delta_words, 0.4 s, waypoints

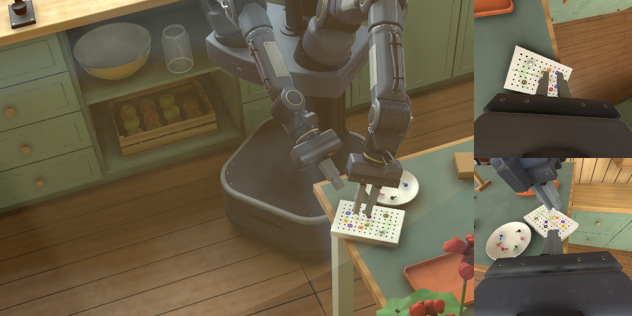R 112 1187 1151, 46 46 -76, -86 0 -51, 0. L 157 1183 1067, -26 92 -28, -96 -26 4, 16. Camera 2032, -7 68 73, 99 10 0

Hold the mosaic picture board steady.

R right 2 down 5 near 4 tipaway 0 L right 8 down 3 near 4 tipnear 13 cw 20 tipright 13
